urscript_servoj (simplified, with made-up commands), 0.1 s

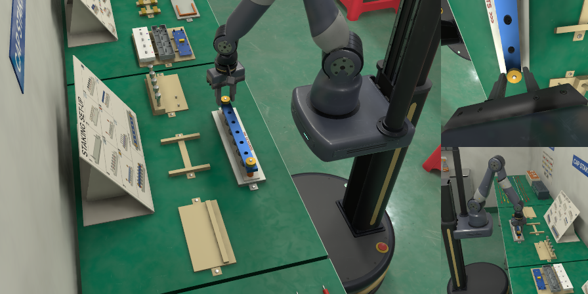R joints 23 34 114 -1 32 -124, 369 -132 878, 1 -1 -100, 98 19 1, 37. Torso joints 526. Base. Camera 698 1082 1925, -18 -68 -71, -97 25 0
servoj([0.4025, 0.5894, 1.9836, -0.0099, 0.5580, -2.1561])
rq_move(169)
set_torso([0.526])
set_base([0.000, 0.000, 0.0000])

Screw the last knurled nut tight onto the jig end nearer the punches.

servoj([0.4059, 0.5866, 1.9855, -0.0032, 0.5580, -2.5230])
set_base([0.000, 0.000, 0.0005])
